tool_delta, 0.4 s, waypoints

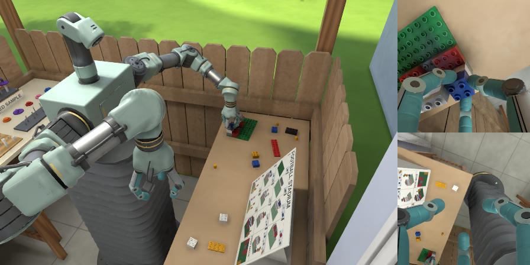R -122 533 435, 0 100 0, -88 -1 47, 60, tips 0 -38 146, 33 19 147, -33 19 146. L 128 948 1188, 1 100 5, -41 6 -91, 24, tips 0 14 143, 20 -8 146, -22 -9 146. Base. Camera 1014, -3 64 77, 100 5 0

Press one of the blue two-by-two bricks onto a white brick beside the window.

R500500500500500500501t500501500i501499500m500500500 L498502501499500501485t500493497i477505489m522506490 B500500500
